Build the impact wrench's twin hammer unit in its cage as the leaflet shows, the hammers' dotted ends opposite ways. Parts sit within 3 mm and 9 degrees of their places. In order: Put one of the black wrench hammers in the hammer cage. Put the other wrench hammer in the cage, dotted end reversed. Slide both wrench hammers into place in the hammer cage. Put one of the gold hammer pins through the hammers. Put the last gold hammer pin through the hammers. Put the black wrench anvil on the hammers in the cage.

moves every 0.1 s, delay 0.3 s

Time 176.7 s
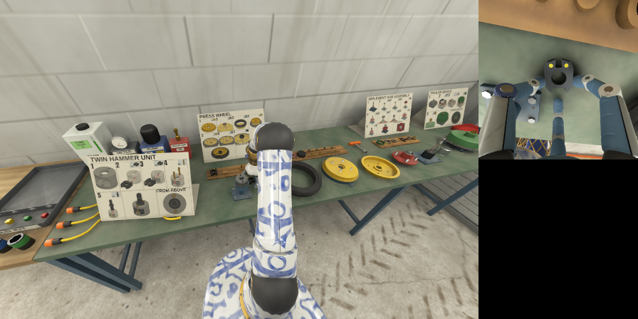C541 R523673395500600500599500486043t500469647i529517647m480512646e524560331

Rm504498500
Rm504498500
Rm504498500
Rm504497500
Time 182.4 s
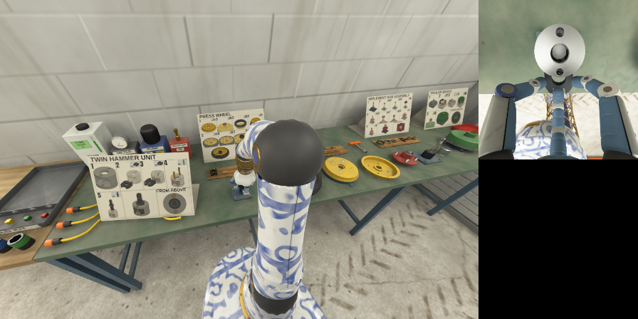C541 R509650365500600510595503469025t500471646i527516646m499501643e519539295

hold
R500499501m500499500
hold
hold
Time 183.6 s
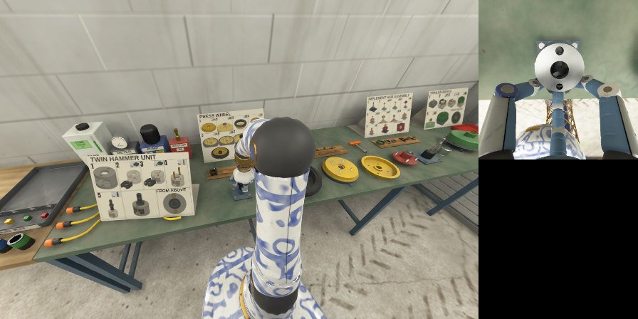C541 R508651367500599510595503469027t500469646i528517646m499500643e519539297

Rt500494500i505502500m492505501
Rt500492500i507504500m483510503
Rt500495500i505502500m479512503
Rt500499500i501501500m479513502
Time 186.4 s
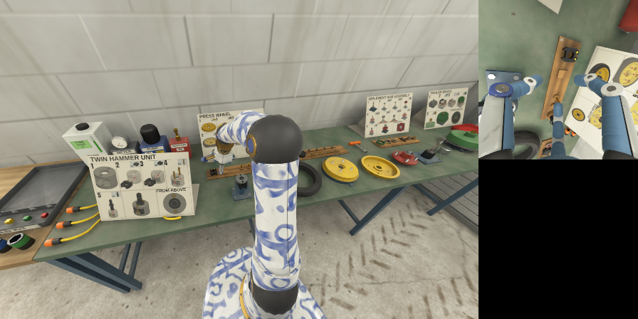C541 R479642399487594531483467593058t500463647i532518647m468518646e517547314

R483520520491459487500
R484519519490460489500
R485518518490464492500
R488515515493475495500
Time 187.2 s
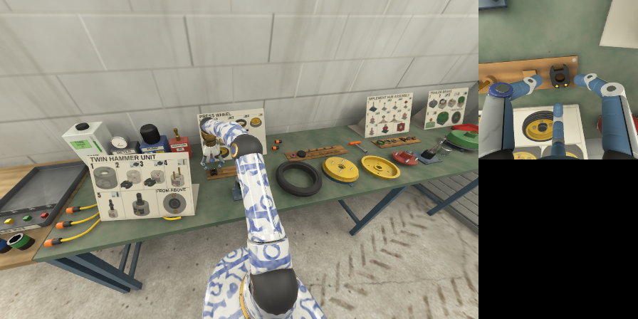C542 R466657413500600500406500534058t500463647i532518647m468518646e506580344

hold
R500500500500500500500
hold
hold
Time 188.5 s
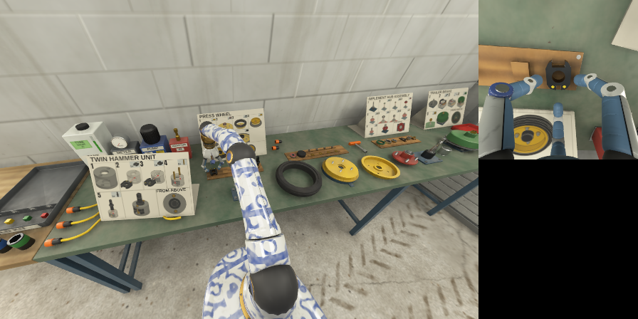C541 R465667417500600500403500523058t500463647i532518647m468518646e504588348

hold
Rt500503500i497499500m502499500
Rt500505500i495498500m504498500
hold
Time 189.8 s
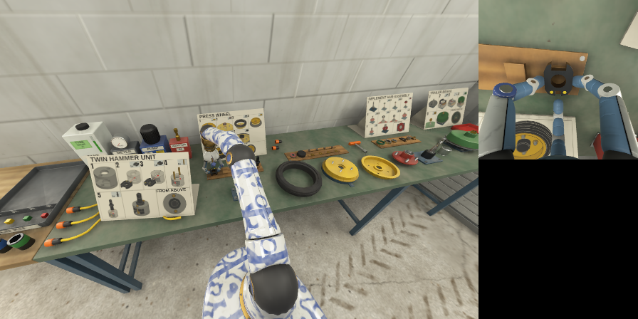C541 R465669418500600500403500523045t500467647i528516647m477514647e504589348

Rm505496500
Rm505497500
Rm505497500
Rm506497500
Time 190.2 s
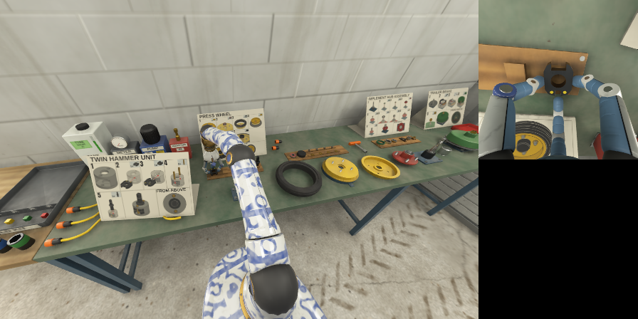C541 R465669418500600500403500523042t500467647i529516647m481511647e504589348

Rm505497500
Rm506497500
Rm506497499
Rt500503499i496498499m504498498
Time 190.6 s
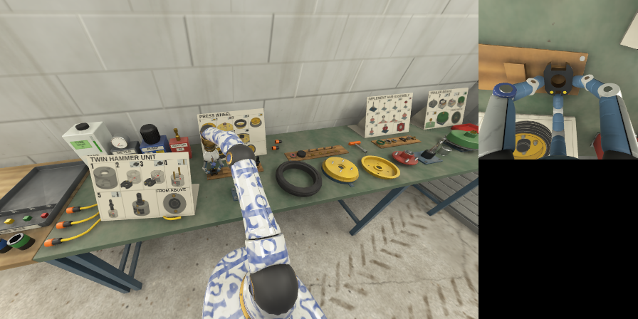C541 R465669418500600500403500523038t500467647i529516647m487508647e504589348

Rt500507498i491495497m506496495
Rt500508498i490495497
Ri491494497m505497497
hold
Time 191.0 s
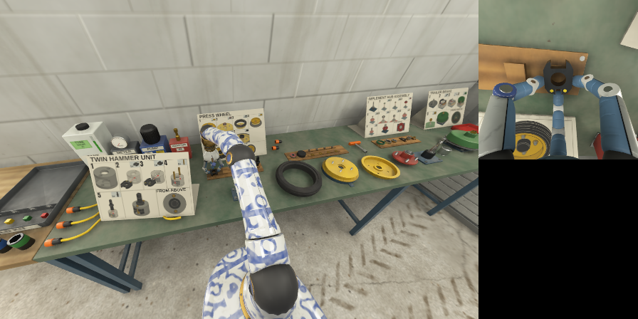C541 R465669418500600500403500523034t500468647i528516647m491505647e504589348

Ri493493497
hold
hold
R501490499
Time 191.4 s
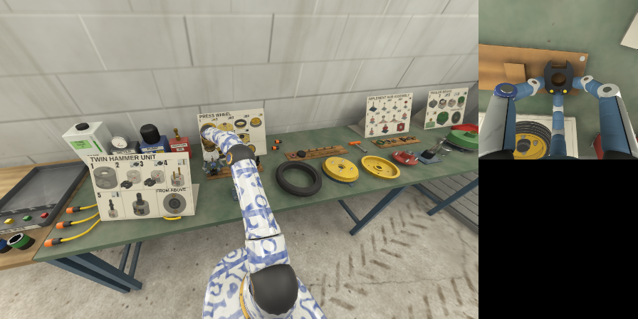C541 R465669417500600500403500523032t500469646i526516646m491505646e504589348

R502481498500502500500
R504477497500515500500
R505478496500530500500
R506478495499539500500t500508498i492492497m506497497
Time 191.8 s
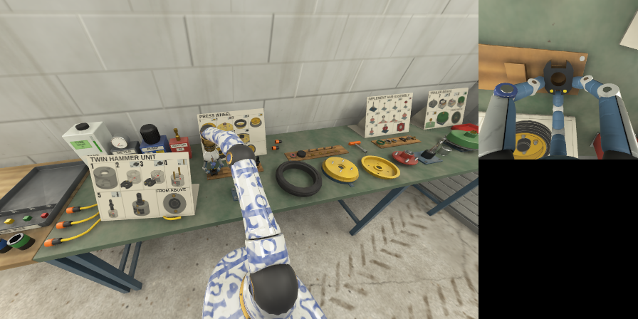C541 R465665417500600500403500524031t500469647i527516646m492505646e504587347

R507479494499544500500t500509497i491491496m507496496e503484493
R509481492499547500500t500510497i490490496m508496496e505482491
R511483490500547500500e504479489
R513485489500546499500m507496496
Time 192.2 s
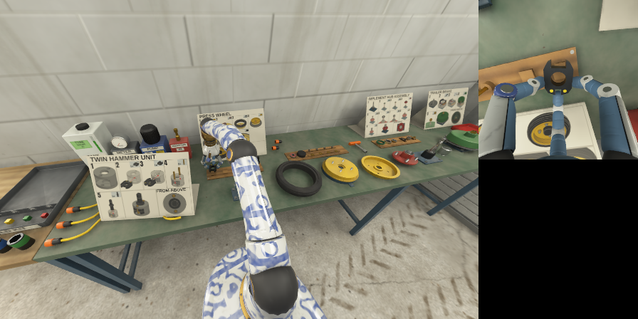C541 R468656415500600500430500571031t500469647i527515646m492505646e505580344

R514486488499547500500
R515488488499547500500
R515489487499546500500
R515489487499547500500m505496497
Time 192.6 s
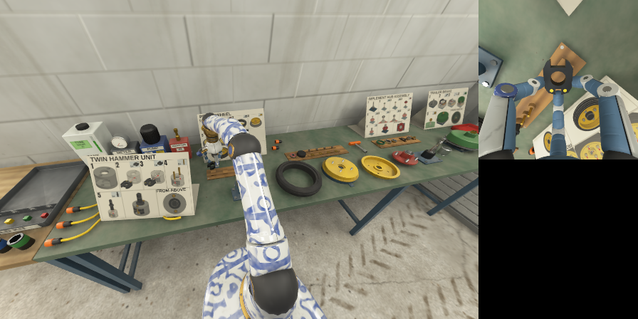C541 R472650411500600501485499599031t500469647i527515646m493504646e507570338

R515489487500547500500
R515489487500547500500
R515489487499547500500
R515489487499547500500
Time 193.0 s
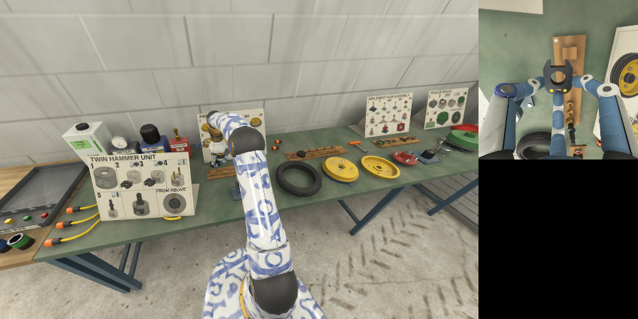C541 R479645405500600500554500584031t500469647i527515646m493504646e507561331

R515489488499546499500
R514489488499546499500i489490495m505497497
R514490488500542500500
R512492490500532500500
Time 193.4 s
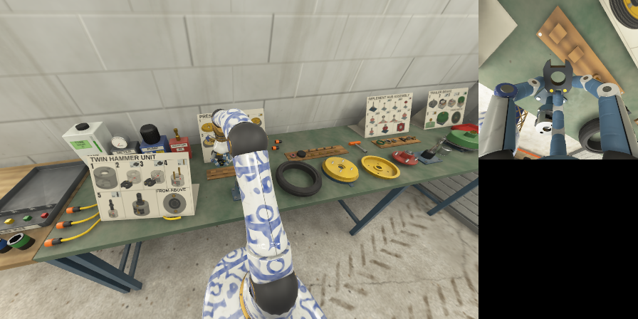C541 R486641400500600500596500528031t500469647i527515646m493504646e507555323

R508494493500519500500m504497498e504494493
R504496496499509500500
R503497498
hold
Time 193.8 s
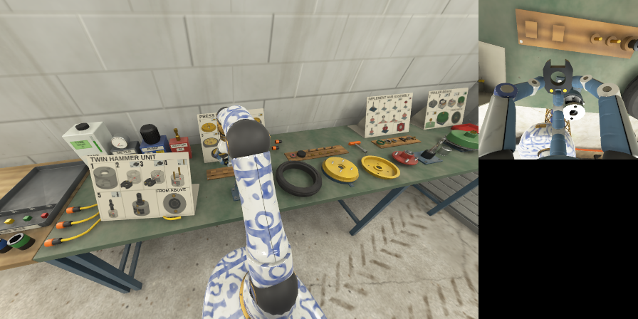C541 R491637395500600500596500473031t500469647i527515646m492504646e508551318

hold
hold
hold
hold
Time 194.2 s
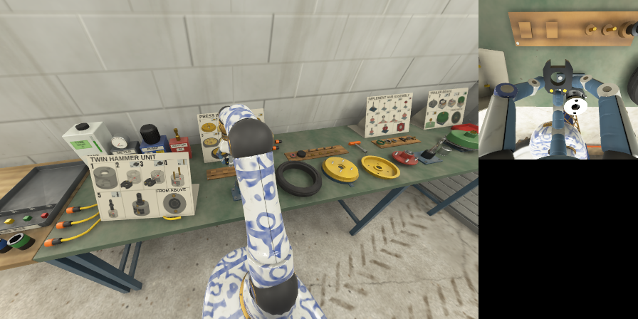C541 R492636394500600500595500469031t500469647i527515646m492504646e508551318

R506500488501500500500m503498498
R512500476
R518500464501500500500
R521501458
R523502453
R524502452500500500500
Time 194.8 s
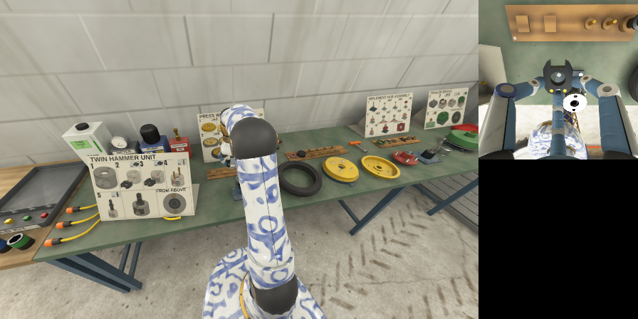C541 R497636385500600501595501469031t500469647i527515646m492505646e511545310

R524504453
R522507457500500500500
R516513468
R510518481
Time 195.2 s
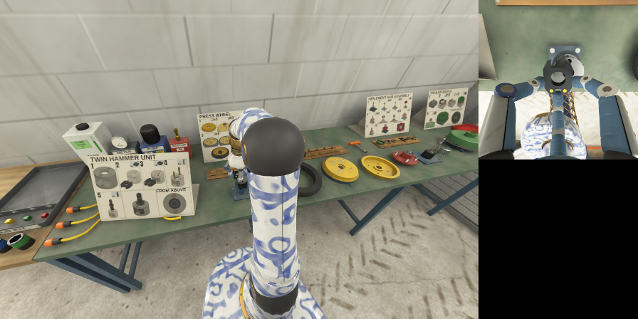C541 R507638364499600502595502469031t500469647i527515646m492505646e518538292

R504518496499500499500
R500514505
R499510506
R499506505
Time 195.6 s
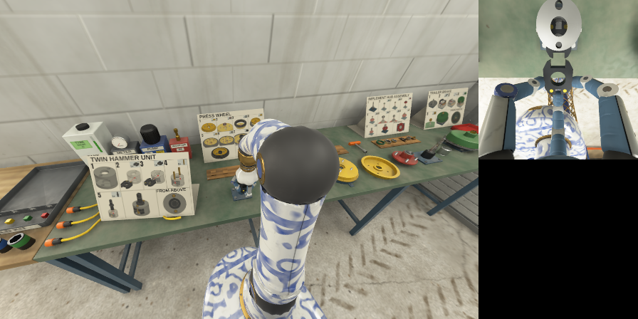C541 R511645355499600502595502469031t500469647i527515646m492505646e520537287

R499503505
R498500506
R498500507
R499500507501500500500
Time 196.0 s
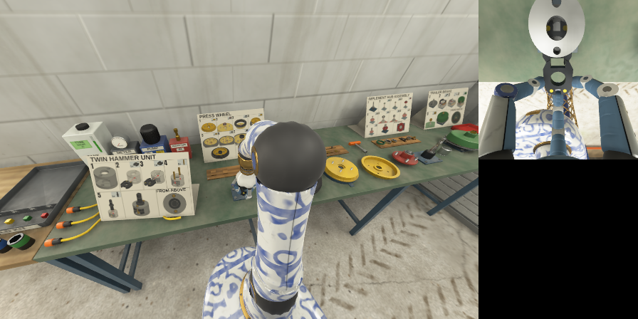C541 R511648357500600502595501469031t500469647i527515646m492505646e518538291

R499500509
R498499510
R497500510
R497500510
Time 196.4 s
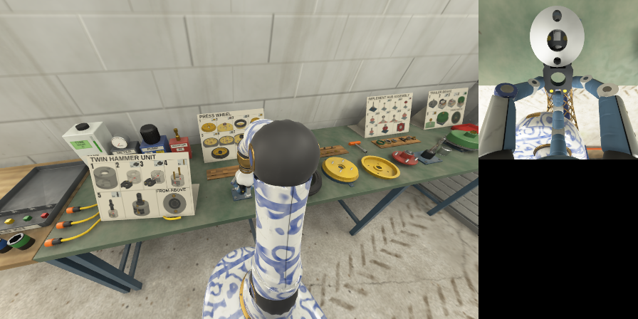C541 R510648361500600503595501469031t500469647i527515646m492505646e518539294

R498499511501500501500
R498499510
R499500506
hold
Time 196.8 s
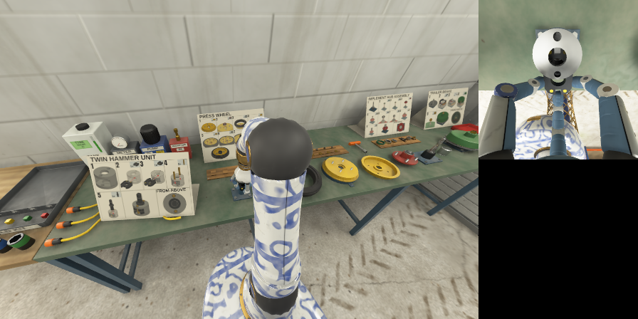C541 R509648365499600503595501469031t500469647i527515646m492505646e517540297

hold
hold
Rt500505498i495495498m502499499
Rt500501500i499500500m501500500
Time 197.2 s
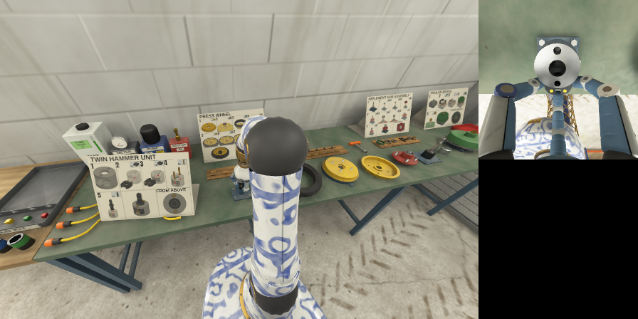C541 R509648367499600503595502469032t500469647i527515646m492505646e516540298

Rt500499500i501500500m499501500
Rt500498500i501501500m498501500
Rt500498500i502501500m498501500
Rt500497500i502501500m497502500
Rt500493500i507504500m489506500
Ri505503500m484509500
Rt500497500i503502500m482511501
Rt500502500i499499500
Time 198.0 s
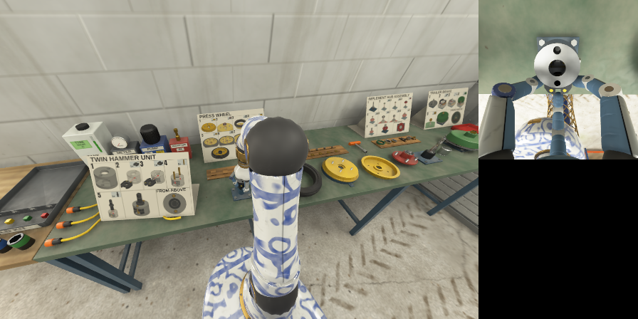C541 R509648367499600503595502469041t500464647i530517647m488507646e516540298

Rt500504500i497498500
hold
Ri498499500
hold
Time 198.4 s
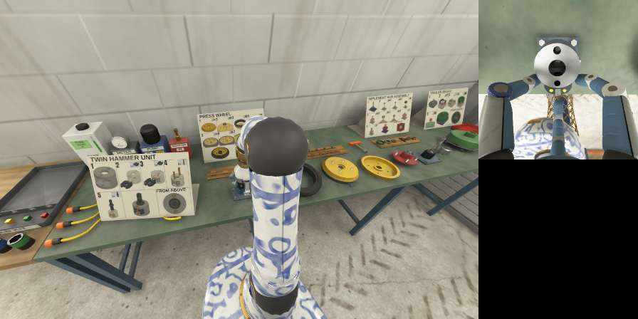C541 R509648367499600503595502469056t500463647i532518647m470517647e516540298

hold
R501500495
R502500489
R503500487
R503500488t500504500i498499500m503498500
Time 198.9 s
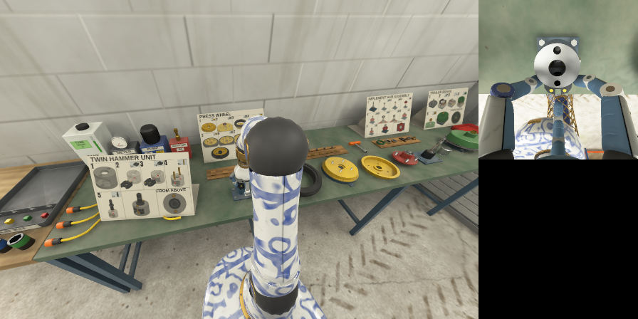C541 R509648366499600503595502469055t500464647i531518647m470518647e517540297

R502500492503500500500t500509500i493496500m508495500
R501501496506500501500t500513500i490494500m510494500
R500502497510500502500t500502499i498499499m502498499
R501504497512500502500t500505498i493496498m507496497
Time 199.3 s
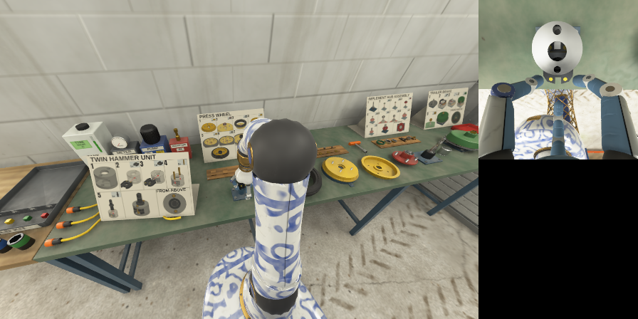C541 R510648362498600507595504469045t500470647i527516647m474515647e518538293

R501504497513500503500t500503500i497498500m503498500
R500503497513500503500t500503500i498499500m503499500
R500502498510500502500t500504499i496498499m505497499
R500502499507500501500t500501500i498499500m500500501
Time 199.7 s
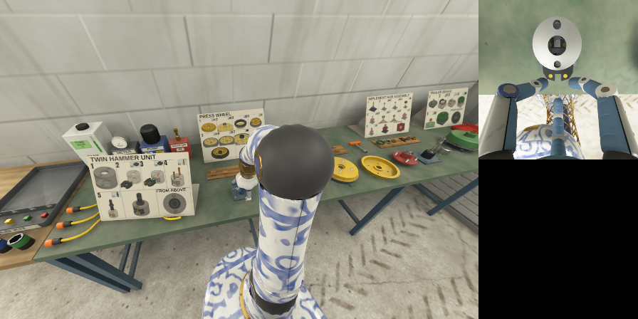C541 R510650361495597522595512470032t500475646i522512646m480512645e520537285

R500502503504500501500t500502499i497498499m503498499
R498501507t500499501i501501501m498501501
R498500508t500501500i499500500m502499499
R498500507t500504499i495497498m506497498
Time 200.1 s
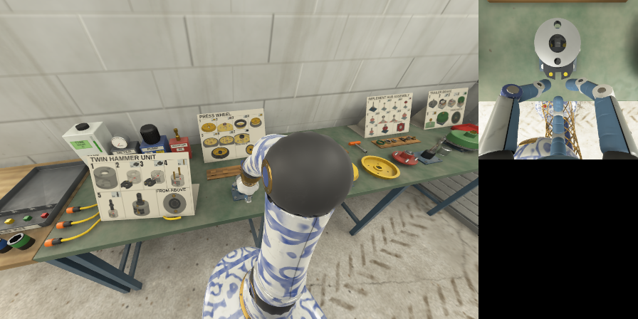C541 R510651362493594534594517472027t500478646i519511645m482510646e521536282

R499499505t500506498i492495497m508495497
Rt500502499i497498499m503498499
R500500501t500497501i504502502m495503502
Rt500495502m493504503
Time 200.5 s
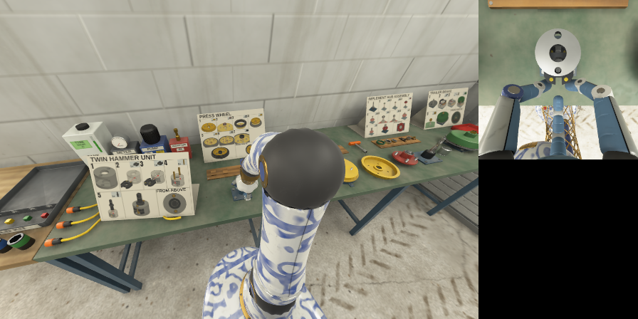C541 R509651364493594534594517472016t500482645i514508644m487507644e521536284

hold
Ri504502502
Ri502501501
hold
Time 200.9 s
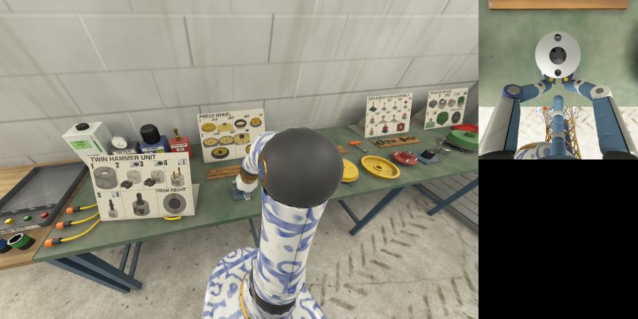C541 R509651365493594534594517472027t500478646i518511646m482511647e520536284

hold
R500500502
R499500503
R499500504
R499499504i500499500
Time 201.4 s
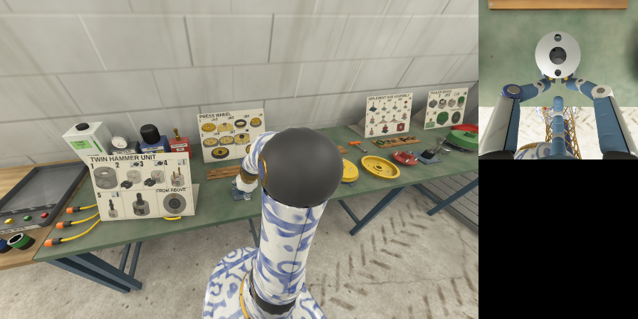C541 R509651365493594534594517472029t500477646i520512647m481511647e520536285

R499499504
R499500504
hold
hold
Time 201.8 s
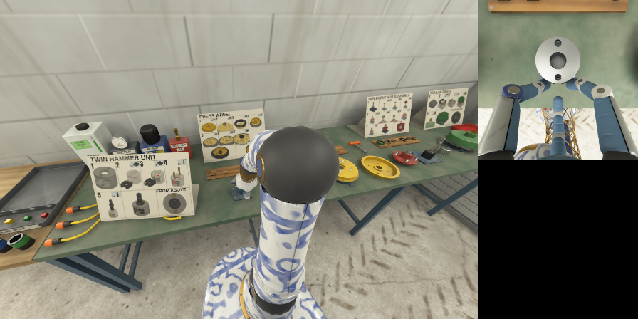C541 R509651367493594534594517472029t500477646i520512647m481511647e520537286

hold
hold
R501489497m499501500
R501478495i500501500
R500469504504500499500
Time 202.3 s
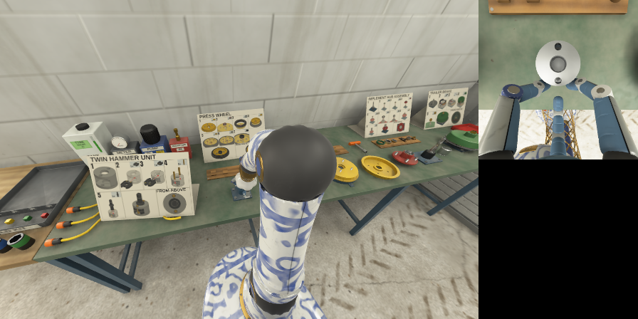C541 R509651367493594534594517472029t500477646i520511647m481511647e520537287

R499468519507500498500
R498479534506501498500
R498493546503501498500
R498501552499500499500i500499500
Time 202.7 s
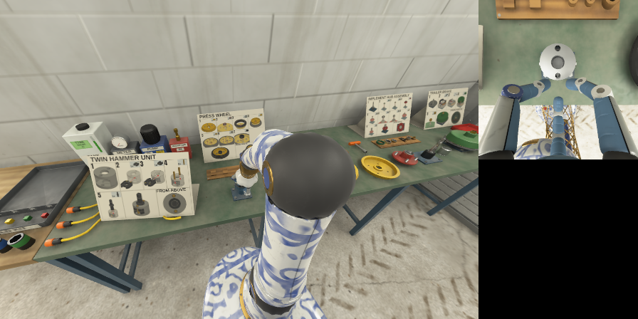C541 R509641368494593537595517473030t500477646i520512647m480512647e522536279

R498504552495500499500
R499510551491500499500
R499517550488500499500
R498524547486500499500
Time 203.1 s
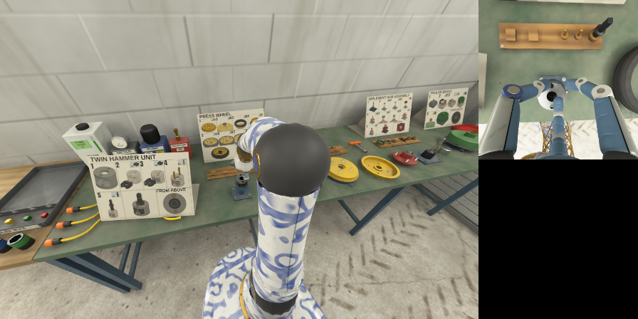C541 R508638391497593537595515472030t500477646i520512647m480512647e517540297

R498528543485500499500e496544564
R498528537485499499500
R500524530487500499500
R499519522492500499500
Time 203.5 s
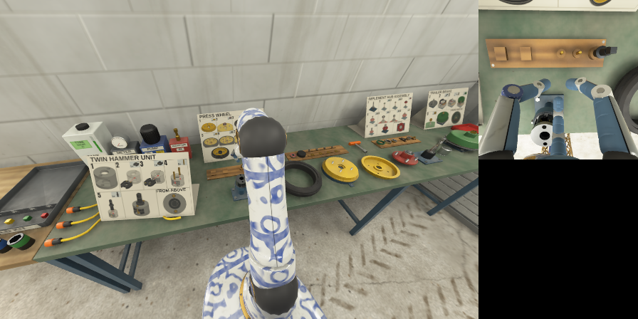C541 R508648411499599515595506470030t500477646i520511647m480512647e513556326

R499514515496500499500
R500507508499500500500
R500502504
R500500501
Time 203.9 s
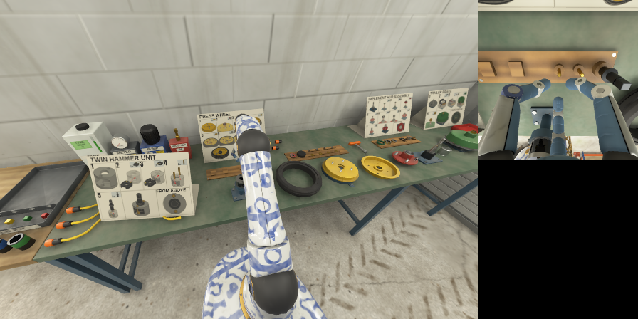C542 R507656420500600501595500469030t500477646i520511647m480512647e512574341

R500500500500500500500
hold
hold
hold
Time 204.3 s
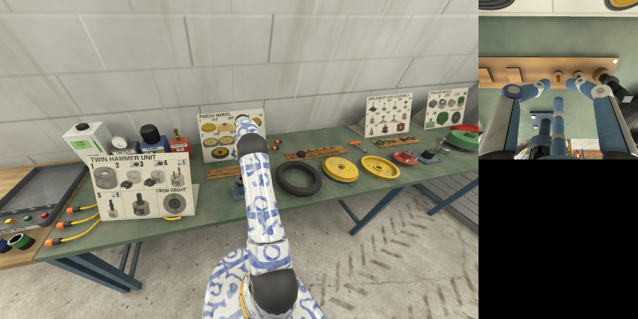C541 R507657421500600500595500469030t500477646i520511647m480512647e512575343

R500506500t500505500i495498500m504497500
R500513500
R500514501t500501500i499499500m501499500
R500511501t500504498i494496497m506497497
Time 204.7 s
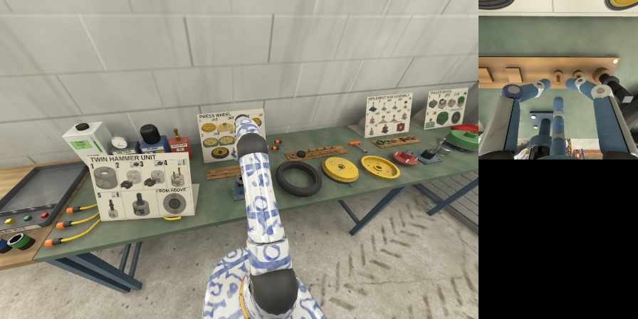C541 R507659421500600500595500469028t500478647i519511647m481511647e512575343

R500507500t500501500i499499500m502499500
Rt500503499i495498498m504498498
Rt500505498i494496497m506496497
Rt500500501i499500501m500500501
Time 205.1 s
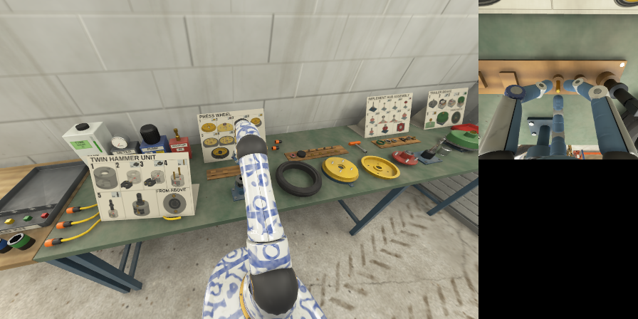C541 R507664421500600500595500469017t500483646i514508646m486508646e512577344

Rt500502502i499499502m501499502
Rt500501502
Rt500504501i497498501m503498501
Rt500506500i495497500m504498500
